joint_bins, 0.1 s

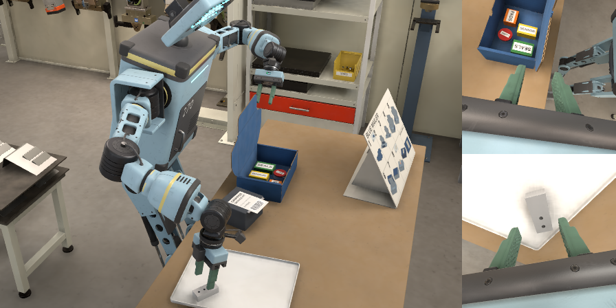R joints 103 80 -108 81 -95 78 -48, 377 -633 63, -13 -13 -98, 77 -64 -1, 56. L joints 83 82 -68 134 119 -58 -48, 315 210 226, 1 -71 -71, -100 1 -1, 40. Torso joints 488. Base. Camera 796 -1691 1148, -27 82 -51, 95 31 0

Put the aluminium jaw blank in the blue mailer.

138 125 109 125 133 119 128 130 129 129 129 129 128 128 128 93 127 128 128 128
